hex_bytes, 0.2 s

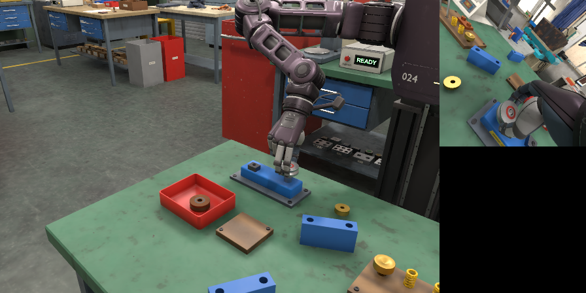R 149 390 678, 0 100 0, -55 0 -83, 37, tips 13 14 104, 20 64 105, 5 63 105, -8 36 47, -18 35 43. Base. Camera 1284, 0 45 89, 100 1 0

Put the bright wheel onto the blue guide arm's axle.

7FB805862800800800B8C800800800800800800800800800800800800800800800800800800
